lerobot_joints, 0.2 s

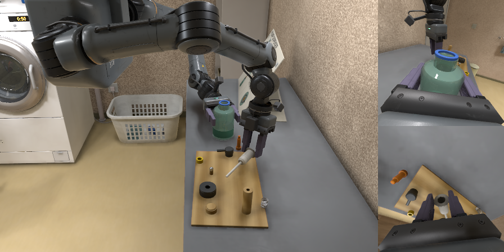R joints 104 4 -126 78 -70 23 -78, 518 -97 864, -10 -18 -98, 85 -53 1, 36. L joints 64 56 -121 113 33 13 -124, 423 58 880, 40 -91 -7, -91 -40 0, 79. Torso joints 604. Base. Camera 486 -965 1454, -16 85 -51, 98 17 -2
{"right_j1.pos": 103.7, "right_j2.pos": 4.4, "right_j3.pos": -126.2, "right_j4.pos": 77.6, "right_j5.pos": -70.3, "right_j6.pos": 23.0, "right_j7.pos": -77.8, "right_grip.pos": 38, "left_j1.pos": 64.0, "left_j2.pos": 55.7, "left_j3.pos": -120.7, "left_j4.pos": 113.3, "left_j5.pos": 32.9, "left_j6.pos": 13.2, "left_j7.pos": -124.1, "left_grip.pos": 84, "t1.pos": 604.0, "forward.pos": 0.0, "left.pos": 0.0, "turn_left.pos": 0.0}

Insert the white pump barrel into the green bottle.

{"right_j1.pos": 108.5, "right_j2.pos": 13.4, "right_j3.pos": -120.2, "right_j4.pos": 91.0, "right_j5.pos": -65.3, "right_j6.pos": 17.8, "right_j7.pos": -74.8, "right_grip.pos": 32, "left_j1.pos": 64.0, "left_j2.pos": 55.6, "left_j3.pos": -120.7, "left_j4.pos": 113.3, "left_j5.pos": 33.0, "left_j6.pos": 13.1, "left_j7.pos": -124.1, "left_grip.pos": 74, "t1.pos": 604.1, "forward.pos": 0.0, "left.pos": 0.0, "turn_left.pos": 0.0}
